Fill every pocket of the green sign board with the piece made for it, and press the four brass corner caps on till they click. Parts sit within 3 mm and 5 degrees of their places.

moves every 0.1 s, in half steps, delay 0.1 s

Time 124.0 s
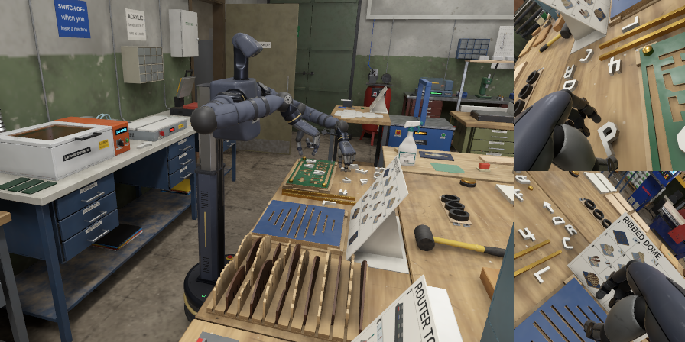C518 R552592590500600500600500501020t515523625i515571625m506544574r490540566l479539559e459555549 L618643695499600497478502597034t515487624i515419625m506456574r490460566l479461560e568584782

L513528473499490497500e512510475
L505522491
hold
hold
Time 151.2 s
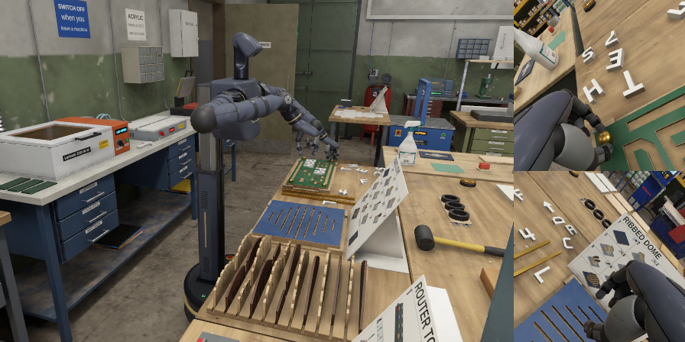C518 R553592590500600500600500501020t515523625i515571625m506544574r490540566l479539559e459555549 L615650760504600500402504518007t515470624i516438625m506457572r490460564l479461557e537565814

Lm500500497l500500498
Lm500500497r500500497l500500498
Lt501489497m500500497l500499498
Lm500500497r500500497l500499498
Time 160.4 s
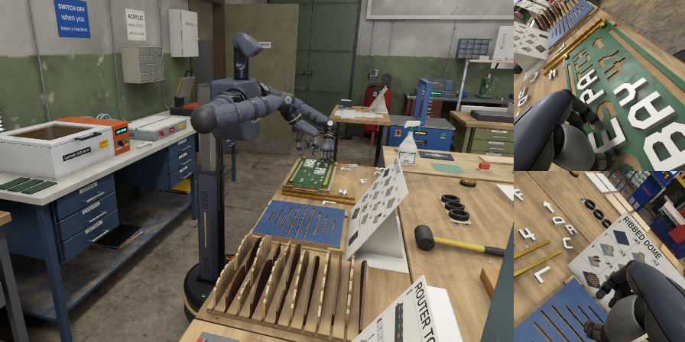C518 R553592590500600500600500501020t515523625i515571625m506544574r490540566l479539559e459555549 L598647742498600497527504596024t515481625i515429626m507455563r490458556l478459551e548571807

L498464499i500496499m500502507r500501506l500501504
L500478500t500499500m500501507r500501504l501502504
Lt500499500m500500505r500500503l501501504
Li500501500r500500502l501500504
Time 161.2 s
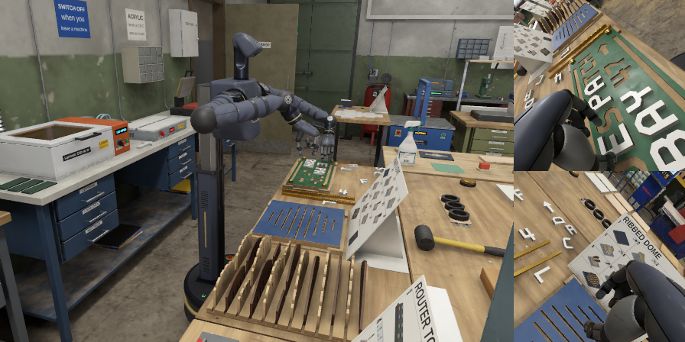C518 R552592590500600500600500501020t515523625i515571625m506544574r490540566l479539559e459555549 L598641742498600497524504597025t515481625i515426625m507457574r490460565l479461559e547569808

L499440495501462498500
L495422488501446498500
L492408482500436500500
L491402476502430501500
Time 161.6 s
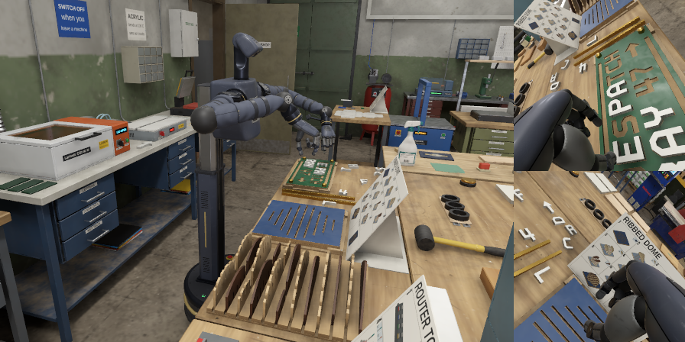C518 R552592590500600500600500501020t515523625i515571625m506544574r490540566l479539559e459555549 L597625739500600497487503599025t515481625i515426625m507457574r490460566l479461560e538560814

L490402473502428501500
L489406471502430501500
L491410472502432501500
L493416473501436503500
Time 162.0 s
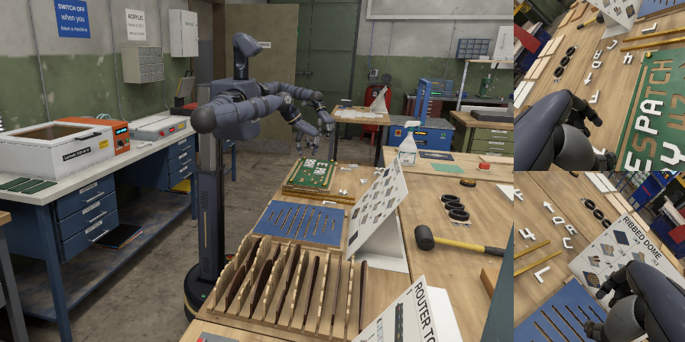C518 R552592590500600500600500501020t515523625i515571625m506544574r490540566l479539559e459555549 L595607734501600499445501583025t515481625i515426625m507457574r490460566l479461560e532555817

L493428475499444502500
L496446484500458500500
L497466489500474500500
L499486495
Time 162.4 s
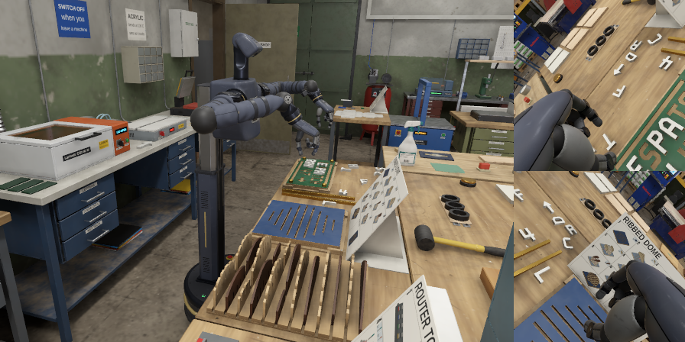C518 R552592590500600500600500501020t515523625i515571625m506544574r490540566l479539559e459555549 L594592730501600499417501556025t515481625i515426625m507457574r490460566l479461560e536556815

hold
hold
B500500497
B500500484
B500500466
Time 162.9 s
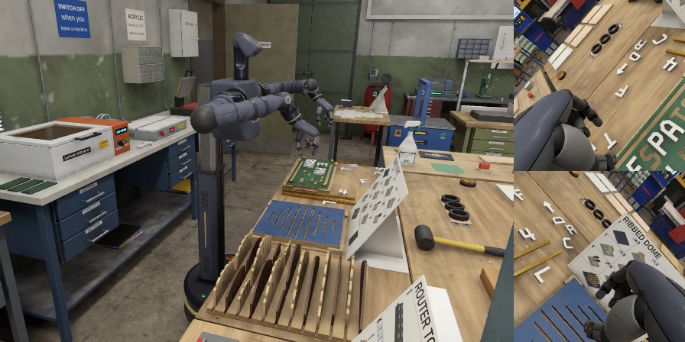C518 R552592590500600500600500500020t515523625i515571625m506544574r490540566l479539559e456555550 L594592729501600499417501556025t515481625i515426625m507457574r490460566l479461560e539556814

R498500496 L500500496 B500500450
B500500444
B500500446
B500500458
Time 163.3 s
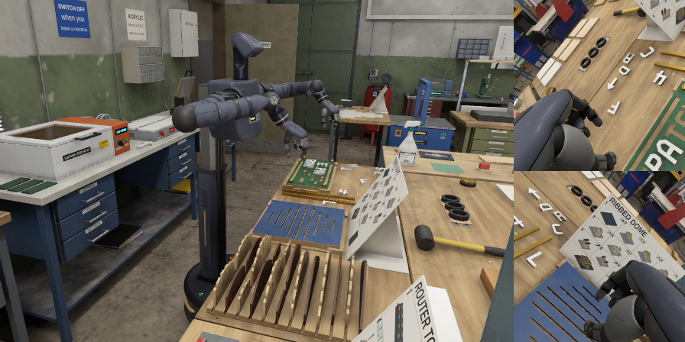C518 R536592578500600500599500485020t515523625i515571625m506544574r490540566l479539559e434555554 L598592710500600499427501568025t515481625i515426625m507457574r490460566l479461560e558556801

B500500475
L501500505
R502500504 L501500505
hold
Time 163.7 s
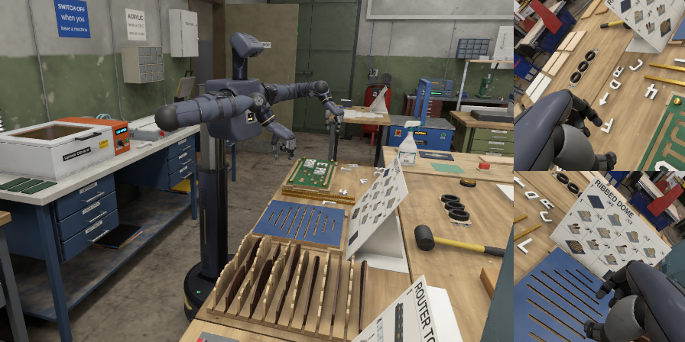C518 R528592575500600500598500479020t515523625i515571625m506544574r490540566l479539559e428555556 L599592702500600499431501573025t515481625i515426625m507457574r490460566l479461560e562556797

hold
hold
L505512480t500495500i500504500
L515526458t500494499i501505499
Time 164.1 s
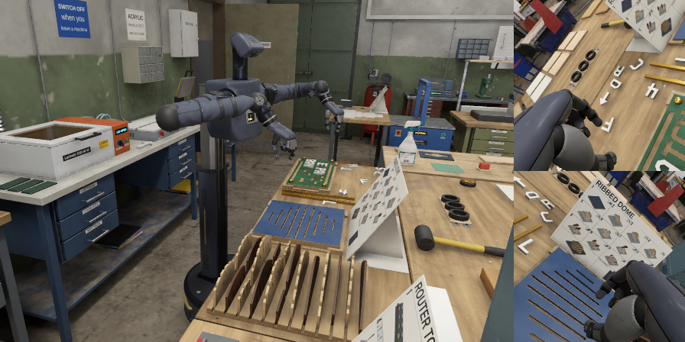C518 R529592575500600500598500479020t515523625i515571625m506544574r490540566l479539559e429555556 L599592702501600499431501572025t515481625i515426625m507457574r490460566l479461560e564557796

L524540435500498500500t501484497i502515497m500500498r500499498l500500498
L529550417498498499500t500497500i500503500m499500500r499500500l500501500
L531558402t501489498i501511498m500500499r500500499l500500499
L532560396499498497500t499506501i499494501m500500501r500500501l500500501
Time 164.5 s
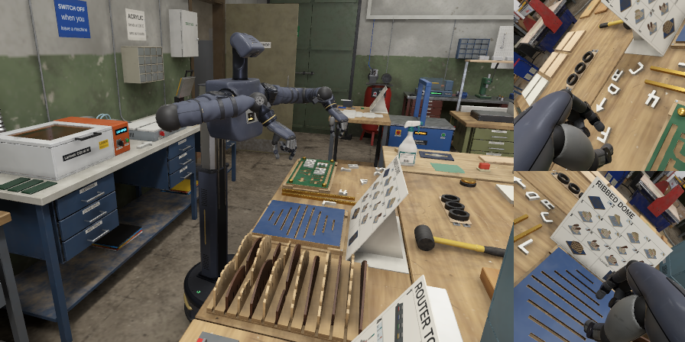C518 R529592575500600500598500479020t515523625i515571625m506544574r490540566l479539559e429555555 L605601687500600499430501572010t516471623i516435624m506457573r490460565l479461559e578566782

L533562394i499494501r500500501
L533564394498498496500
L535564395e534542402
L535562395498498496500
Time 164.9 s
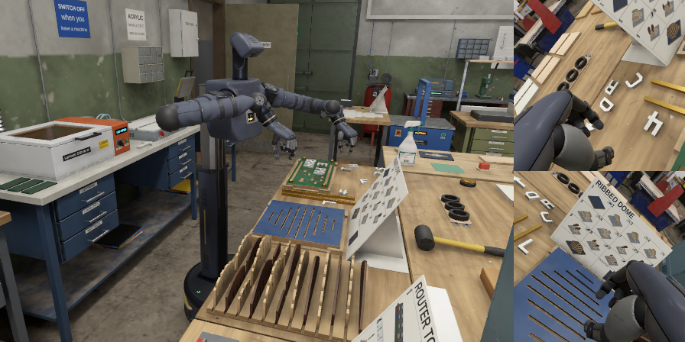C518 R529592575500600500598500479020t515523625i515571625m506544574r490540566l479539559e429555556 L612615663501600498430502571016t515475624i515431625m506457574r490460566l478461560e588577760

L535562395498496496500
L535562395
L535562395497498498500
L534564397
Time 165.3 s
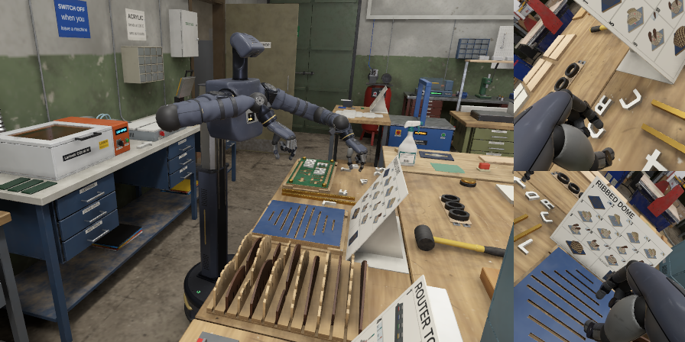C518 R529592575500600500598500479020t515523625i515571625m506544574r490540566l479539559e429555556 L620629641502600497428503570017t515476624i515431625m506457574r490460566l478461560e590586737

L531566410498498496500
L525564424
L517556450e486514441
L511544474
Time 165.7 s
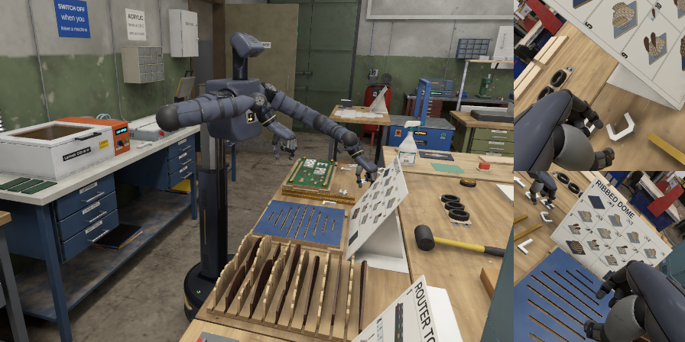C518 R529592575500600500598500479020t515523625i515571625m506544574r490540566l479539559e429555556 L625643622503600497428505569017t515476624i515431625m506457574r490460566l478461560e587591718

L508524491
L501510498498498499500
hold
hold
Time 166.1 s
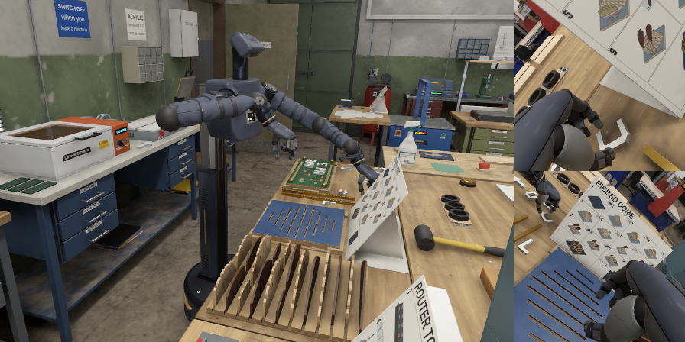C518 R529592575500600500598500479020t515523625i515571625m506544574r490540566l479539559e429555556 L626648620504600496427505569017t515476624i515431625m506457574r490460566l478461560e586592716

L501512503t500496500i500503500
L500524504499500497500t500495500i500504500
L498528503i500504500
L499524502t500496500i500504500
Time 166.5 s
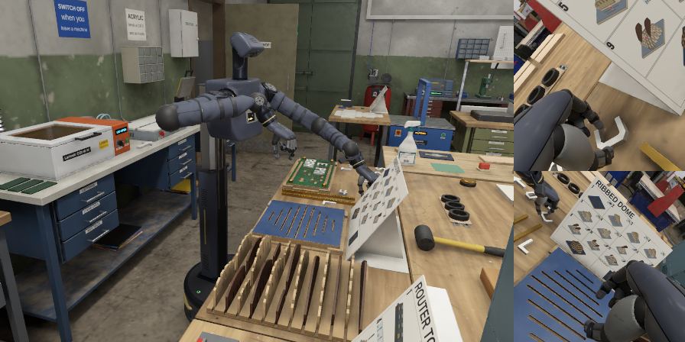C518 R529592575500600500598500479020t515523625i515571625m506544574r490540566l479539559e428555556 L626650620505600496427506568013t515473624i515433625m506457574r490460566l478461560e585593717

L500520500t500497500i500504500
L501514498t500497500i500504500
L500508500t500497500i500504500
L500504500t500497500i500504500
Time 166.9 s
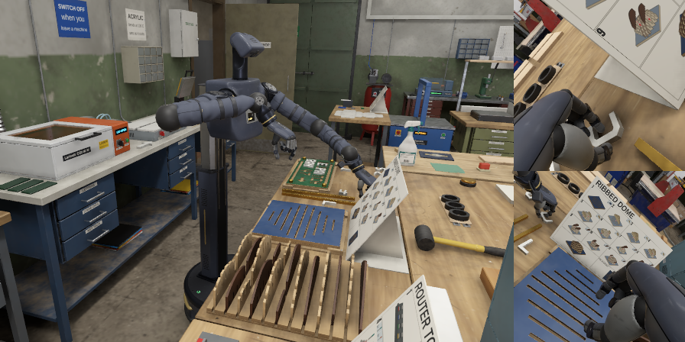C518 R529592575500600500598500479020t515523625i515571625m506544574r490540566l479539559e428555556 L626655620505600496427507568006t515468624i516438625m506457574r490460566l478461560e584595716

Lt500497500i500505500
Lt500497500i501505500
Lt500496500i501505500
Lt500499500i500502500
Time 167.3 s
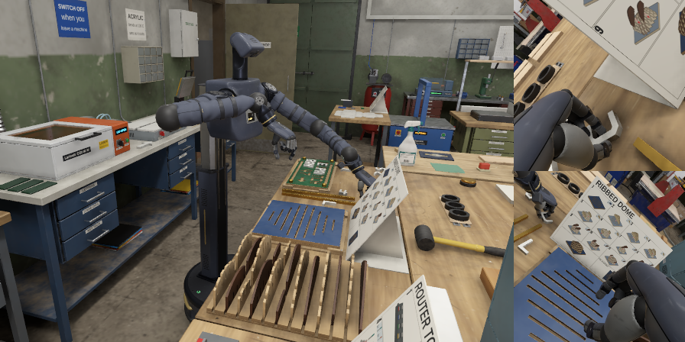C518 R529592575500600500598500479020t515523625i515571625m506544574r490540566l479539559e428555556 L626655620505600496427507568001t515465624i516442626m506457574r490460566l478461560e584595716

Lt500495498i500506498m500500499r500500499l500500499
L499498502t501494498i501507497m500500497r500500497l501500497
L499490502t501491497i502508497
L499478502i501507498m500500497r500500497l501499497
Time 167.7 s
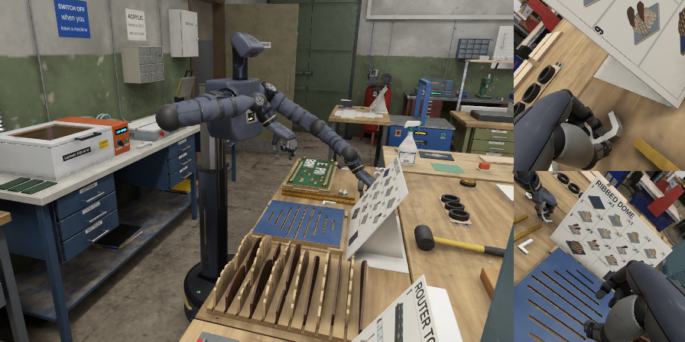C518 R529592575500600500598500479020t515523625i515571625m506544574r490540566l479539559e428555556 L626655620505600496427507568000t515465624i516444625m506457572r490460564l479461558e584595716

L497458505500506500500t501492498m500500497r500500497
L492444514500516500500m500500497l500500498
L474444541500526500500i501508497m500500497r500500497l500500498e524470567
L456456569499534502500
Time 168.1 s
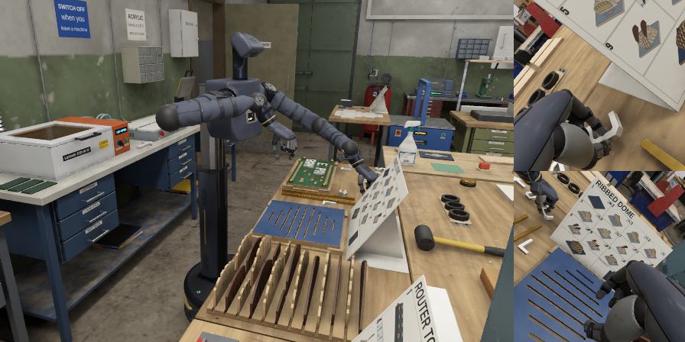C518 R529592575500600500598500479020t515523625i515571625m506544574r490540566l479539559e428555556 L625645622505600495433507574000t515464624i516444626m506457568r490460561l479460555e588590724

L446474586501538503500m500500497r500499498l500499498
L441492591502538501500
L438500591502538501500
L439502590501538503500m500499499r500499499l500499499
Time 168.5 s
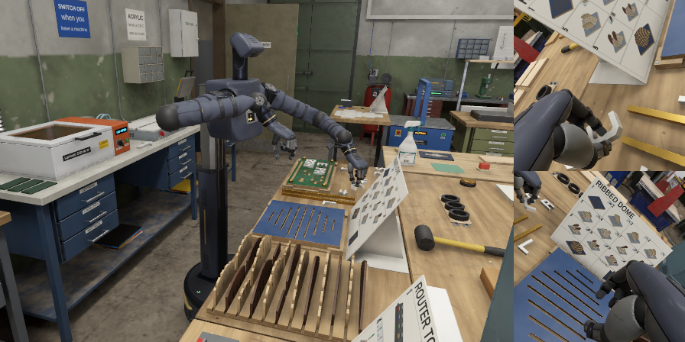C518 R529592575500600500598500479020t515523625i515571625m506544574r490540566l479539559e429555556 L615640638504600494453507588000t515464624i516444625m507456565r490459559l478459553e589588742

L441504591501538503500
L440502592499538502500e479464592
L440502592499538502500
L440502592501538503500
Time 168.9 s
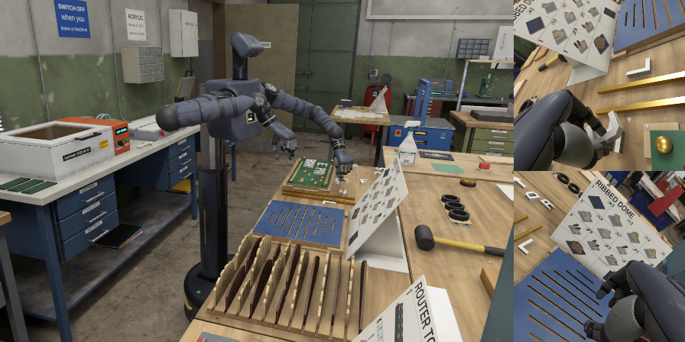C518 R529592575500600500598500479020t515523625i515571625m506544574r490540566l479539559e429555556 L600641660502600493482507598000t515464624i516444625m507455564r490458558l478458552e583580768

L441504591502540501500
L443506587502538501500
L448514578501534503500
L457520563501528503500
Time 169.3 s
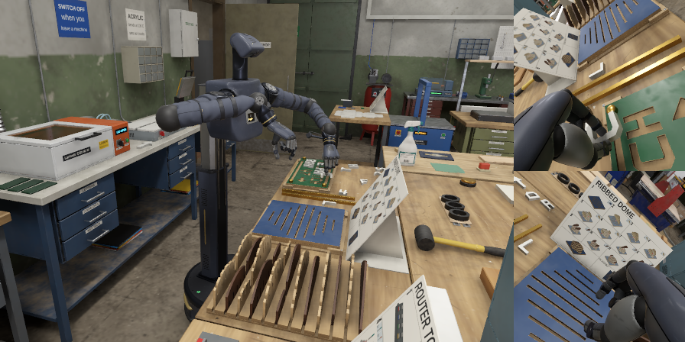C518 R529592575500600500598500479020t515523625i515571625m506544574r490540566l479539559e429555556 L587641679501600494510506599000t515464624i516444625m507455564r490458558l478458552e575574782

L474524541501520503500
L488526521502514501500
L495518509500508500500
hold
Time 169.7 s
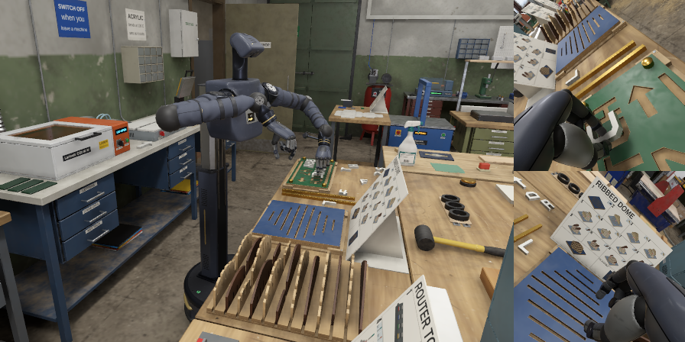C518 R529592575500600500598500479020t515523625i515571625m506544574r490540566l479539559e429555556 L582646687499600494524506597000t515464624i516444625m507455564r490458558l478458552e573573785

hold
hold
L501504498499498502500
L501508498
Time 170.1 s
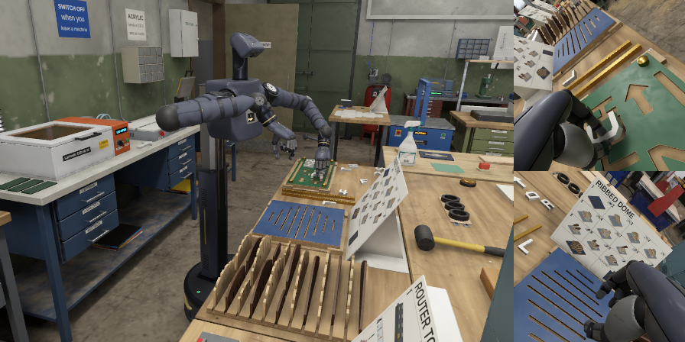C518 R529592575500600500598500479020t515523625i515571625m506544574r490540566l479539559e429555556 L582647687499600493524507597000t515464624i516444625m507455564r490458558l478458552e573574785

L501510498499498502500
L500512500
L498510499
L498508499
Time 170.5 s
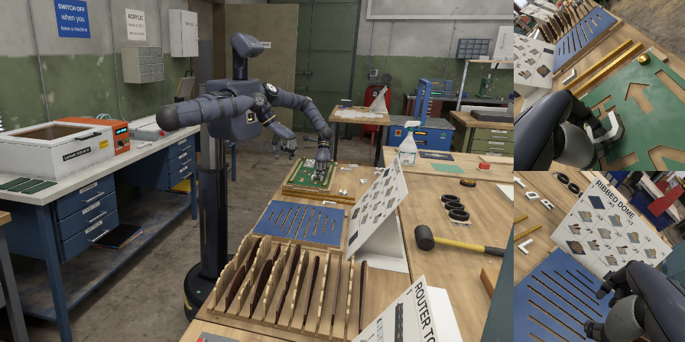C518 R529592575500600500598500479020t515523625i515571625m506544574r490540566l479539559e429555555 L582649687498600493523507597000t515464624i516444625m507455564r490458558l478458552e573575785

L500506500
hold
hold
L500502500t500496499i500504499
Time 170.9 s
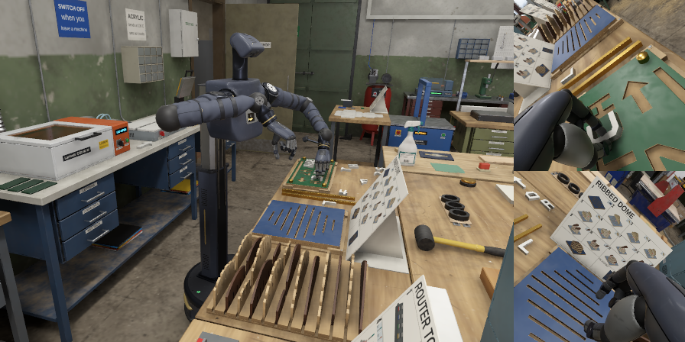C518 R529592575500600500598500479020t515523625i515571625m506544574r490540566l479539559e429555556 L582650687498600493523508597000t515464624i516444625m507455564r490458558l478458552e573575784

Lt500501500i500501500
Lt500502500i500499500
L500500500t500503500i500498499
L500488500t500504500i500496499
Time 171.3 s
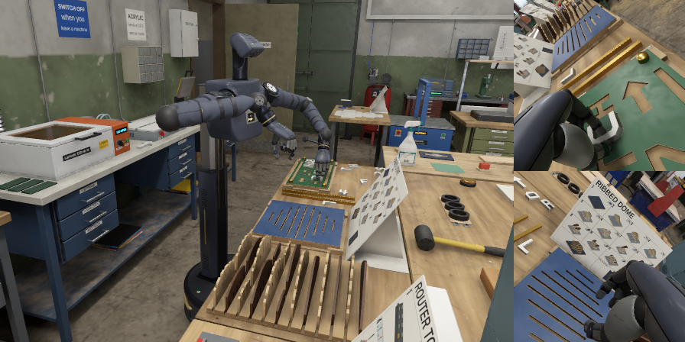C518 R529592575500600500598500479020t515523625i515571625m506544574r490540566l479539559e429555556 L582650687498600493523507597002t515466624i516442626m507455564r490458558l478458552e573575784

L500474500t500506500i499493500m500500502r500500502l500500502
L500466500t500504500m500499504r500502503l500502504
L500466500t500502500i499497500m500499504r500501506l500501503
L499478502m500501506l501502504
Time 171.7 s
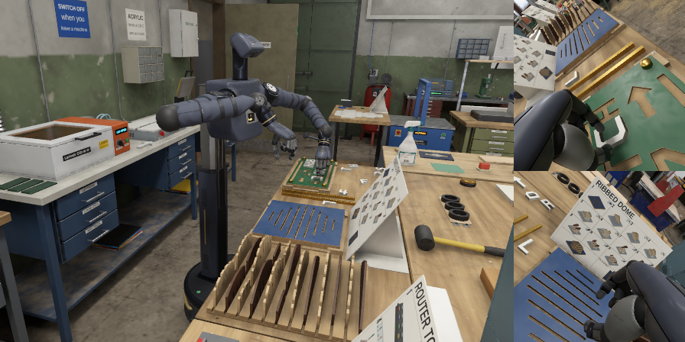C518 R529592575500600500598500479020t515523625i515571625m506544574r490540566l479539559e429555556 L582644687498600493523507597011t515471624i515435625m507455568r490460561l478460555e573573786

hold
Lm500501504r500500502l501501503
Lr500500502
L499500497t500503500i500497500m499500502
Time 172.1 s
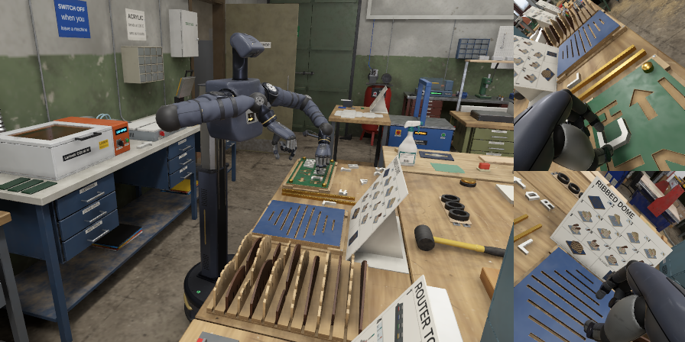C518 R529592575500600500598500479020t515523625i515571625m506544574r490540566l479539559e429555556 L582643687498600493523507597010t515471624i515436625m507456573r490460565l479461559e572572786

L494498483l500500501
L485498466
L477498448e526514462
L472498433
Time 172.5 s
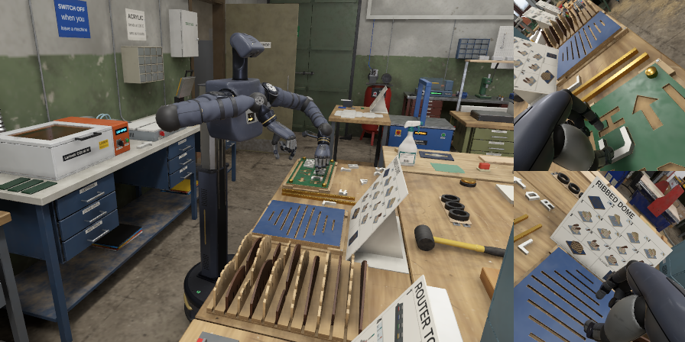C518 R529592575500600500598500479020t515523625i515571625m506544574r490540566l479539559e429555555 L579642680498600493523507597014t515474624i515433625m506456574r490460566l479461560e576575781

L466498423503500499500
L462498418
L464496415
L465498417
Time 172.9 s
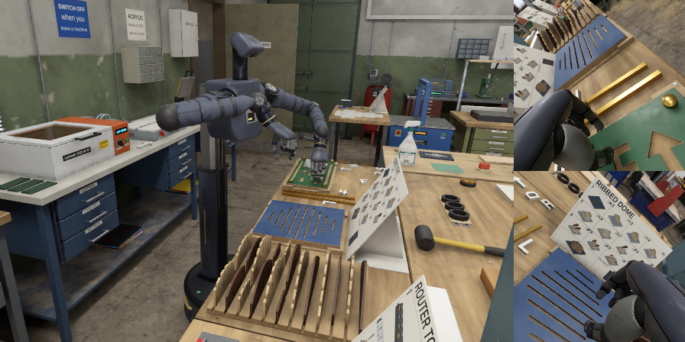C518 R529592575500600500598500479020t515523625i515571625m506544574r490540566l479539559e429555556 L572642663498600494523506597014t515474624i515433625m506456574r490460566l479461560e583582766

L466502423
L470508432
L479516453501500498500
L486518471
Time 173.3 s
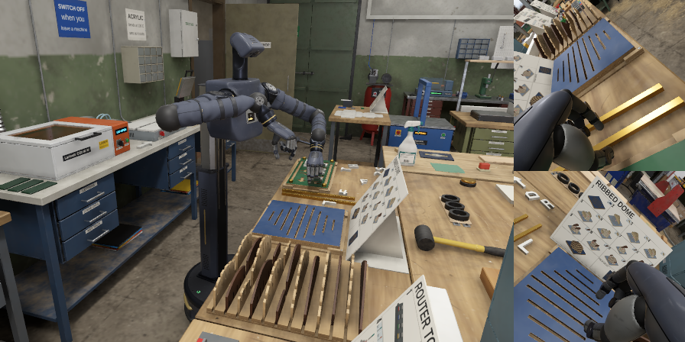C518 R529592575500600500598500479020t515523625i515571625m506544574r490540566l479539559e429555556 L566643649498600495523506597014t515474624i515433625m506456574r490460566l479461560e586587754

L494512487500500500500
hold
hold
hold
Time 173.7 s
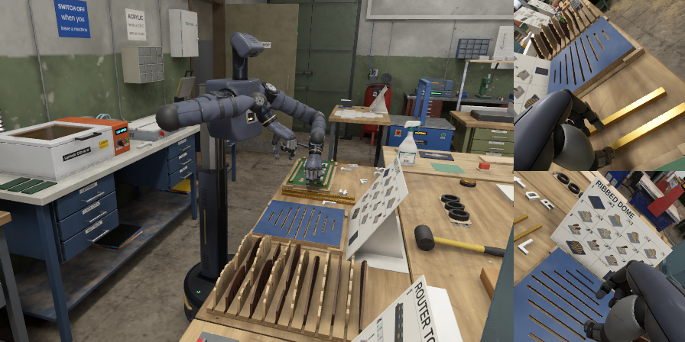C518 R529592575500600500598500479020t515523625i515571625m506544574r490540566l479539559e429555556 L565645646498600495523505597014t515474624i515433625m506456574r490460566l479461560e586590750

L518506497
L536514493e506490494
L545520489
L544524488
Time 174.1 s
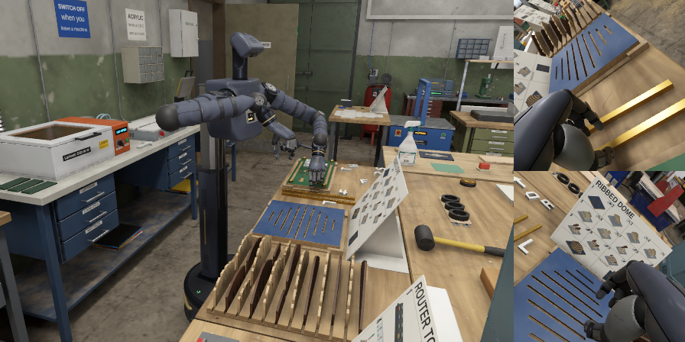C518 R529592575500600500598500479020t515523625i515571625m506544574r490540566l479539559e428555556 L571648645498600495523505597014t515474624i515433625m506456574r490460566l479461560e587589748

L533528491
L521528496
L508524498
L502518501
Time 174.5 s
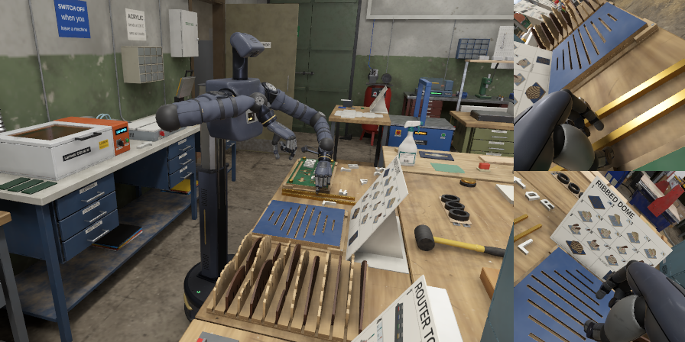C518 R529592575500600500598500479020t515523625i515571625m506544574r490540566l479539559e428555556 L576653644498600495523505597014t515474624i515433625m506456574r490460566l479461560e587590747

L500510500
L500504500
hold
hold
Lt500496500i500503500
